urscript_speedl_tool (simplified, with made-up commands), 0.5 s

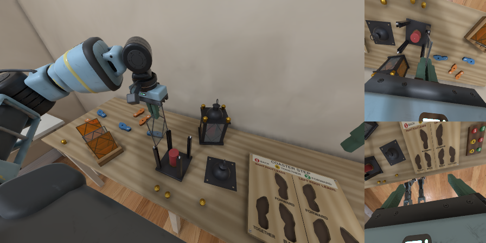R 381 187 128, 0 100 0, 92 0 -39, 110. L -102 279 367, 5 99 10, -91 0 41, 3. Base. Head 23 40. Camera 592, 0 65 76, 100 0 0

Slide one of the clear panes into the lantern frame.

right: speedl(in_tool([0.000, 0.000, 0.000, 0.00, 0.00, 0.00]), a=5)
right: rq_move(0)
left: speedl(in_tool([-0.014, 0.001, 0.054, 0.00, 0.17, 0.00]), a=5)
left: rq_move(255)
set_base([0.000, 0.000, 0.000])
set_head([0.00, 0.00])
